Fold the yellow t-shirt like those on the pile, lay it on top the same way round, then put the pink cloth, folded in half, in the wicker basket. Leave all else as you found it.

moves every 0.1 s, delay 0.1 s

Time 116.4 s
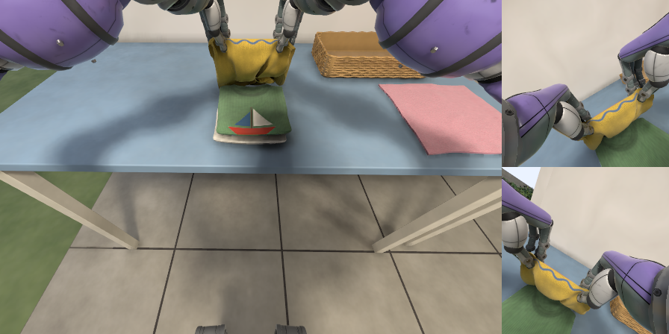C552 R516540365482592535490463592001t516534625i522550626m502550624r487547621e589531289 L486540365518592535491537408002t516465625i522448626m505447626r487452622e412527288 E500552

R500503487501500500500 L499502487501500500500
R500504485501500500500 L499504485501500500500
R500504485501500500500 L500504485
R500505484501499500500 L500505484501500500500
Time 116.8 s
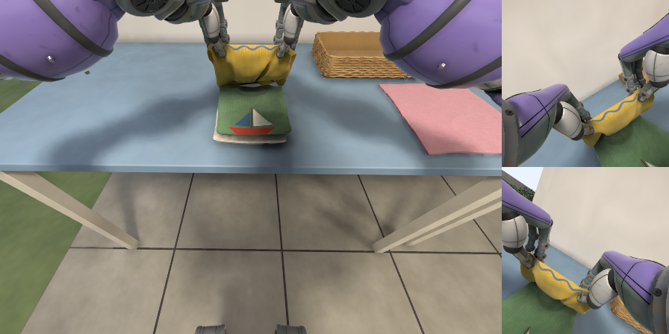C552 R516541359482591537490461592001t516534625i522550626m502550624r487547621e592533287 L485541359518591537491539408002t516465625i522448626m505447626r487452622e408528286 E500552

R500506485501499500500 L500506484501500500500
R501507484501500500500e508502494 L500507484501501500500
R500507484501500500500e508501494 L499506484501500500500
R500506484501500500500 L499507484501500500500
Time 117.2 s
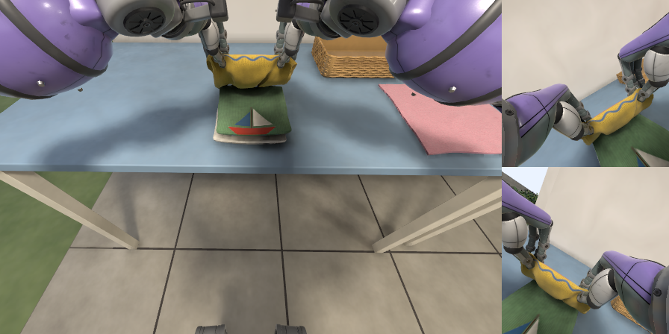C552 R516543353482590538490459591001t516534625i522550626m502550624r487547621e594535286 L485543353518591538491541409002t516465625i522448626m505447626r487452622e406530285 E500552

R500508484501500500500 L500508484501500500500
R500508485501500500500 L500509485501500500500
R500509486501500500500 L500508486501500500500
R500508487 L500508487
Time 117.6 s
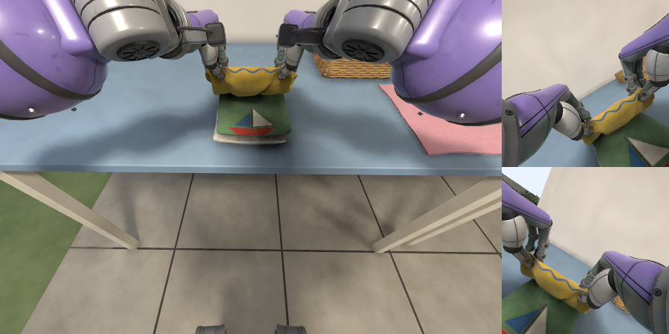C552 R516546347481590540490458590001t516534625i522550626m502550624r487547621e597536283 L485546347518590540491542410002t516465625i522448626m505447626r487452622e404532283 E500552

R500509488501500500500 L500508488501500500500e495502496
R500508490 L500508489e497501497
R500507491 L500507491501500500500
R500505494 L500505493
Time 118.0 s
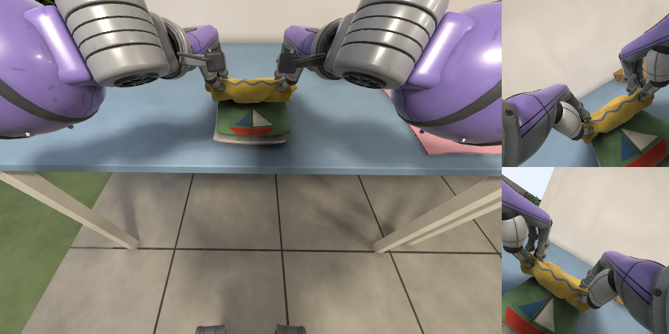C552 R516550342481589542490456589001t516534625i522550626m502550624r487547621e599539282 L485550341518589542491544410002t516464625i522448626m505447626r487452622e402534281 E500552

hold
R500500499
hold
hold
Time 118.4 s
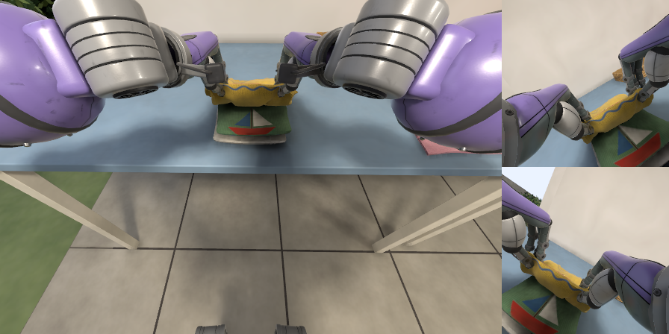C552 R516551340481589541490456589001t516534625i522550626m502550624r487547621e599539281 L485551340518589542491544411002t516464625i522448626m505447626r487452622e401534281 E500552

hold
R500503498501500500500 L500502498
R500505495 L500505495501500500500
R501508493 L500508493
R500508492501500500500 L500509492
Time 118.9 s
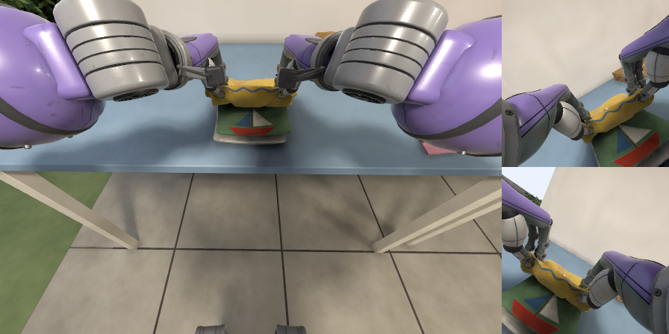C552 R516552339481589542490456589001t516534625i522550626m502550624r487547621e600540281 L485552339518589542491544411002t516464625i522448626m505447626r487452622e401535280 E500552

R500510491 L500509492
R500510491 L500510491501500500500
R501511491501500500500 L501511491
R501512492e504504495 L501512491501501500500
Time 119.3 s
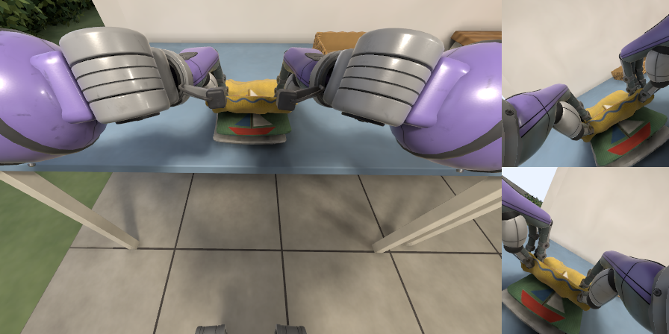C552 R516556336481588543490455589001t516534624i522550626m502550624r487547621e600542279 L485556336518588543491545411002t516464625i522448626m505447626r487452622e400537279 E500552

R500513492 L500513492
R499512493501499500500 L500513493501500500500
R500512493 L500512494
R501511495501500500500 L500511495
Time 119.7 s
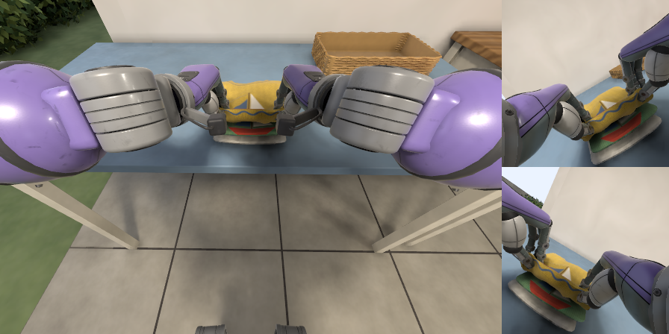C552 R516561333481588544490454588001t516534624i522550626m502550624r487547621e602545278 L485561333518588544491546412002t516464625i522448626m505447626r487452622e400541278 E500552

R500510496 L500510496
R500509497 L500508496501500500500e498502498
R500505498 L500505498
hold
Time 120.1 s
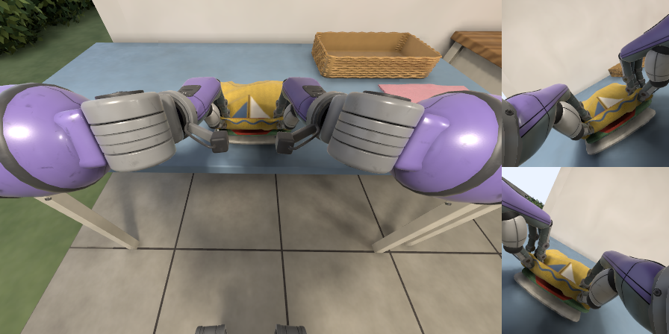C552 R516565331481587545490453588001t516534624i522550626m502550624r487547621e602548276 L486565331518587545491547412002t516464625i522448626m505447626r487452622e399543277 E500552

Lt503463481
hold
Rt504536483i496477488 Lt503463482i496524489
Rt502524490i498489495m502498498r499507501 L500500499t501475489i497513494m499503496r499494501
R500500499t500500499i499509500m502514501r499518502 L500500499499500500500t499500498i499493499m499488499r499483501
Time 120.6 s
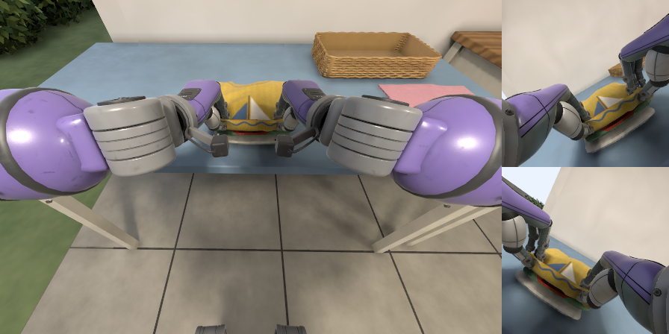C552 R516565331481587545490453588001t516535624i522551626m502550625r487549622e602548276 L486565331518587545491547412002t516465625i521448626m505447626r487451622e399543277 E500552

R500500498499500500500t499482500i500524500m501525501r500527501 L500500499t499518500i500477499m499483500r500472501
R500499498t499478501i499524499m501519500r500519500 L499499499499500500500t500522500i501479499m500479500r500480500
R500498499t499481500i500519499m501516500r501509498 L500499498499500500500t500519500i500481499m500485500r502491499
R500498498499500500500t500493500i500507499m501506500r501506499 L500498498t500507500i500493500m500492500r501495498
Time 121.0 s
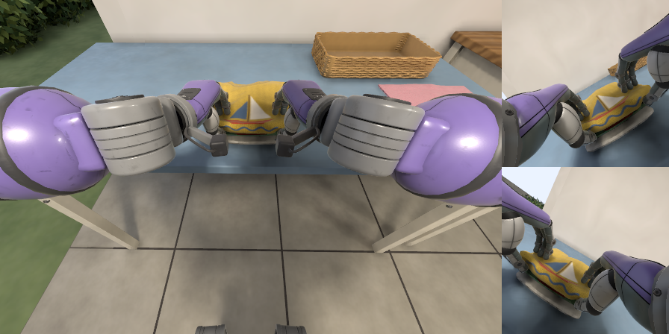C552 R516565330481588544490454588039t515519625i521574626m503572625r487573623e602548276 L485565330518588544491546412039t515480625i521427626m504427625r487426623e399543277 E500552

R500499498t500499500i500501500 L500498497499500500500t500501500i500498500m500498500
R500498497499500500500t500501500 L500498497498500500500t500499500
R499498497498500500500 L500498497498500500500i500501500r500499500
R499498497498500500500t500501500 L500497497498500500500
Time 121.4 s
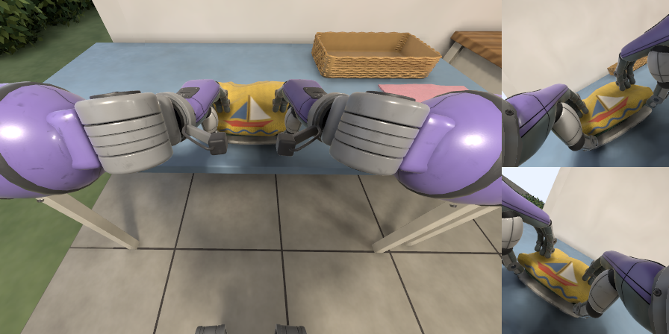C552 R516564329481589542490455589046t515516624i521577625m504577625r488577622e602547277 L485564329518589542491544411046t515484624i521423625m504423625r488423621e399542277 E500552

R500498497498501500500 L500497497498500500500
R501497496498500500500 L500497497498500500500
R500496497498500500500 L500497496498500500500
R500495497497500500500 L500496497498500501500
